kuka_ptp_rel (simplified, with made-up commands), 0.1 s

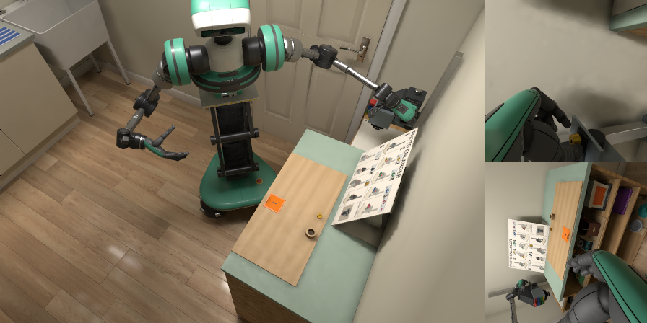R joints -10 37 30 114 115 -89 65, 346 -252 1103, -22 96 16, 71 27 -65, 96, tips 15 -12 123, 21 106 124, 4 106 125, -13 107 122, -28 104 102. L joints -26 62 37 81 25 -53 1, 326 792 957, -26 59 -77, -91 -42 -2, 18, tips 18 -21 126, 15 -63 125, 6 -44 74, -10 -40 66, -22 -39 59. Torso joints 318. Base. Camera 1199 -112 2064, -59 8 -81, 19 98 -4

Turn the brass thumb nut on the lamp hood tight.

R: PTP_REL {A1 -0.05, A2 -0.02, A3 0.19, A4 -0.27, A5 0.16, A6 -0.22, A7 -0.22}
L: PTP_REL {A1 -1.37, A2 -0.97, A3 2.06, A4 0.96, A5 -0.09, A6 -0.17, A7 -0.89}
L: GRIP(8.2)
L: SET_thumb({thumb_x -0.6, thumb_y -1.8, thumb_z -0.1})
